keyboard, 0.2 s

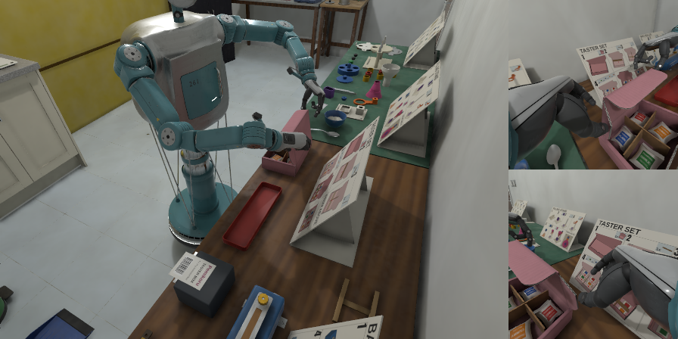R 135 603 817, 23 80 55, 97 -20 -12, 28, tips 15 17 124, 15 77 125, 6 43 74. L 214 610 1067, -28 80 -53, -71 20 68, 28, tips 15 -17 125, 15 -77 125, 6 -43 74. Base. Camera 772, -2 65 76, 100 2 0

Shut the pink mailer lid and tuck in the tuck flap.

R> w2 L> a6 s7 e1 x1
